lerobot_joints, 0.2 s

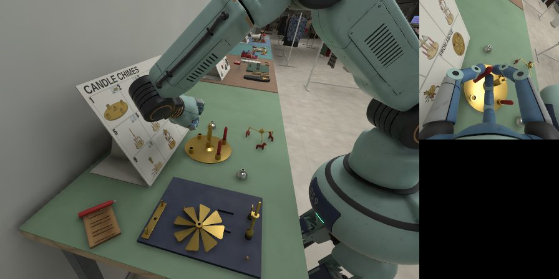R joints 0 41 89 -53 81 -127, 459 -198 130, -34 -79 -52, -91 41 -3, 11, tips 0 -16 147, 11 7 145, -10 5 145. Torso joints 282. Base. Camera 440 390 423, -5 -84 -55, -100 1 8
{"j1.pos": 0.1, "j2.pos": 40.9, "j3.pos": 88.9, "j4.pos": -52.8, "j5.pos": 81.4, "j6.pos": -127.2, "grip.pos": 8, "thumb_x.pos": 0.0, "thumb_y.pos": -16.1, "thumb_z.pos": 146.9, "index_x.pos": 11.3, "index_y.pos": 6.8, "index_z.pos": 145.3, "middle_x.pos": -9.6, "middle_y.pos": 5.4, "middle_z.pos": 145.0, "t1.pos": 281.9, "forward.pos": 0.0, "left.pos": 0.0, "turn_left.pos": 0.0}

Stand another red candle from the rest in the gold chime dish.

{"j1.pos": 3.3, "j2.pos": 47.0, "j3.pos": 85.4, "j4.pos": -55.5, "j5.pos": 86.8, "j6.pos": -125.5, "grip.pos": 0, "thumb_x.pos": 0.0, "thumb_y.pos": -4.1, "thumb_z.pos": 140.9, "index_x.pos": 7.3, "index_y.pos": -2.2, "index_z.pos": 141.3, "middle_x.pos": -9.6, "middle_y.pos": 0.4, "middle_z.pos": 144.0, "t1.pos": 281.9, "forward.pos": -0.1, "left.pos": -0.1, "turn_left.pos": 0.0}
